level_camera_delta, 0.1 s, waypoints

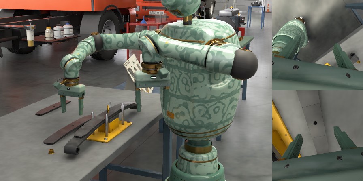R -283 536 1724, -1 100 0, -92 -1 39, 75. L 52 391 1304, 1 100 1, -99 1 -15, 79. Base. Camera 619, 0 25 97, 100 0 0

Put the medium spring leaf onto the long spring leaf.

R501534492500500500494 L500500500500501501500 B500500501
